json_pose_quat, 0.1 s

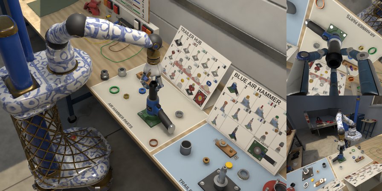R 343 -413 210, 2 -1 -100, -2 100 -1, 35, tips 0 -26 145, 22 14 145, -22 10 145. Base. Camera -378 -1334 1231, 43 60 -68, 81 -58 0
{"arm": {"position": [0.343, -0.413, 0.210], "rotation": [0.009, -0.011, 1.000, -0.006], "gripper": 0.035, "thumb": [0.000, -0.026, 0.145], "index": [0.022, 0.014, 0.145], "middle": [-0.022, 0.010, 0.145]}, "base": [0.000, 0.000, 0.000]}

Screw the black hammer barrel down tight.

{"arm": {"position": [0.341, -0.412, 0.210], "rotation": [0.009, 0.173, 0.985, -0.003], "gripper": 0.020, "thumb": [0.000, -0.005, 0.136], "index": [-0.003, -0.001, 0.130], "middle": [0.004, -0.001, 0.130]}}
